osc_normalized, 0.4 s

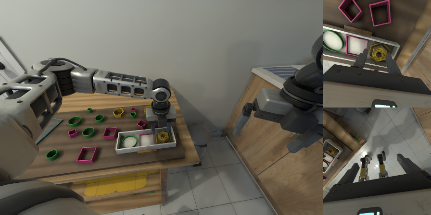R 377 -130 1039, 0 0 -100, 0 -100 0, 110. L 416 167 872, 0 0 -100, 54 -84 0, 52. Base. Camera 117 33 1291, 69 30 -66, 40 -92 0

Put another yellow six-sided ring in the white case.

[0.000, 0.000, 0.000, 0.000, 0.000, 0.000, -1.00, 0.099, 0.561, 0.018, -0.002, -0.006, 0.249, -0.19, 0.000, 0.000, 0.000]
